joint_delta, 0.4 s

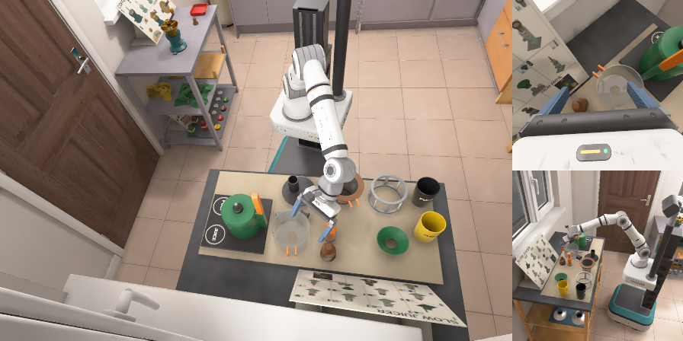R joints -32 33 77 -38 55 74, 698 264 202, 53 -26 -80, -41 -91 2, 110. Torso joints 392. Camera 1062 407 1153, -44 -34 -83, -39 91 -16

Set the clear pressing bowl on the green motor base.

R500498494503506494500 T458
